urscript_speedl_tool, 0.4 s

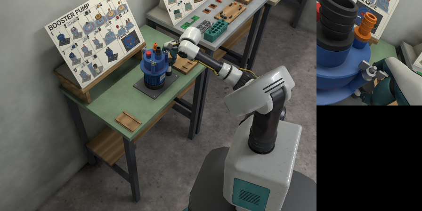R 48 1026 1121, -9 99 -7, -59 1 81, 29, tips 15 24 124, 24 68 125, 6 68 125, -10 42 56, -22 42 51. Base. Camera 1898, 0 77 63, 100 0 0

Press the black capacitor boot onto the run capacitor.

speedl(in_tool([-0.003, -0.002, 0.026, 0.00, 0.00, 0.00]), a=5)
rq_move(217)
set_thumb([-0.003, 0.001, -0.002])
set_index([0.000, 0.000, 0.000])
set_middle([0.000, 0.000, 0.000])
set_ring([0.000, 0.000, 0.000])
set_little([0.000, 0.000, 0.000])
set_base([0.000, 0.000, 0.000])
